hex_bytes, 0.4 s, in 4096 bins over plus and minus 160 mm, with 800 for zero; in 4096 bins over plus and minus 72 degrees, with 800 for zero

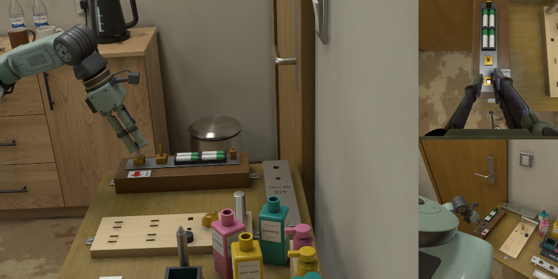R -203 505 1145, 41 91 -2, -4 0 -100, 22. Base. Camera 610, -3 41 91, 100 8 0

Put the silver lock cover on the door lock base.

9E086665F7BE7EA89DD13800800800
